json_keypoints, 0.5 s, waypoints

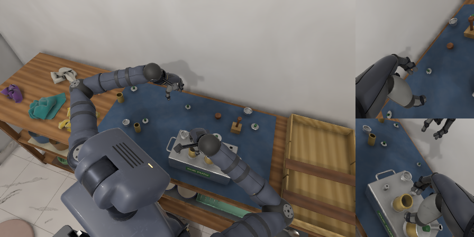R 415 41 217, 1 0 -100, 65 76 1, 50, tips 15 14 124, 24 79 126, 6 78 125, -10 40 60, -22 40 54. L 552 278 270, 0 1 -100, -100 1 0, 59, tips 15 -9 124, 24 -84 125, 6 -84 125, -10 -40 66, -21 -39 59. Base. Camera 33 -200 1029, 44 39 -81, 65 -76 -1
{"right": {"points": [414.6, 40.1, 336.8, 392.9, 13.9, 216.5, 438.1, 67.3, 217.1], "thumb": [15.1, 13.8, 124.3], "index": [23.8, 79.4, 125.6], "middle": [5.9, 78.2, 124.8], "ring": [-9.7, 40.4, 59.8], "little": [-22.0, 40.0, 53.5]}, "left": {"points": [551.9, 277.6, 389.9, 512.0, 278.7, 270.0, 591.5, 278.2, 269.9], "thumb": [15.1, -9.3, 124.4], "index": [24.0, -83.9, 125.3], "middle": [6.2, -83.7, 125.4], "ring": [-9.7, -40.3, 65.6], "little": [-21.4, -39.3, 59.4]}, "base": [0.0, 0.0, 0.000]}

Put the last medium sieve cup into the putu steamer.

{"right": {"points": [446.7, -96.7, 396.6, 416.3, -114.7, 276.6, 477.9, -79.2, 276.7], "thumb": [15.3, 13.9, 124.3], "index": [23.8, 80.3, 125.6], "middle": [6.0, 80.0, 125.7], "ring": [-9.7, 40.3, 65.6], "little": [-21.1, 39.3, 59.3]}, "left": {"points": [551.9, 277.5, 390.0, 511.9, 278.6, 270.1, 591.6, 277.9, 269.9], "thumb": [15.2, -9.0, 124.4], "index": [23.9, -84.1, 125.3], "middle": [6.1, -84.1, 125.4], "ring": [-9.7, -40.3, 65.8], "little": [-21.0, -39.1, 59.4]}}
